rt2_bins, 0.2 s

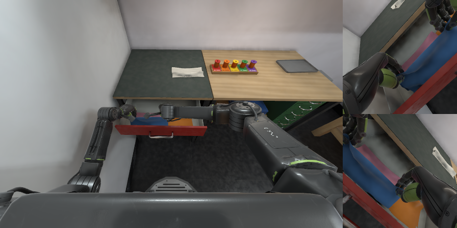R 523 51 783, 2 0 -100, 98 22 2, 0, tips 15 43 122, 21 57 125, 4 56 125, -13 52 122, -28 55 109. L 521 241 784, 7 -2 -100, -96 27 -8, 0, tips 16 -42 122, 20 -57 124, 4 -56 125, -12 -53 122, -27 -55 109. Base. Head 0 54. Camera 96 1 1414, 58 0 -81, 0 -100 0

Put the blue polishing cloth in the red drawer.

0 138 128 120 129 125 128 255 128 128 128 128 128 128 128 128 128 128 128 128 128 127 128 138 128 120 128 125 128 255 128 128 128 128 128 128 128 128 128 128 128 128 128 128 128 128 128 128 128 128
